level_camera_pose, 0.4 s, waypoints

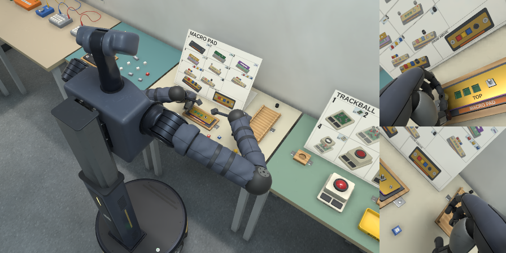R 208 1164 911, 0 100 0, 40 0 92, 32, tips 15 14 108, 16 79 109, 6 43 74, -10 40 66, -21 39 59. L -5 1210 1077, 0 100 0, -44 0 -90, 4, tips 18 -33 106, 18 -59 108, 6 -45 62, -10 -43 56, -22 -41 51. Base. Camera 1236, -1 78 62, 100 1 0
R552791478500600500540500592032t500500500i500500500m500500500r500500500l500500500 L499803519500600500456500410004t500500500i500500500m500500500r500500500l500500500 B500500500

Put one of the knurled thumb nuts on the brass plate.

Rt500500501l501500500 L499803519500600500456500410000t500494497i501508496
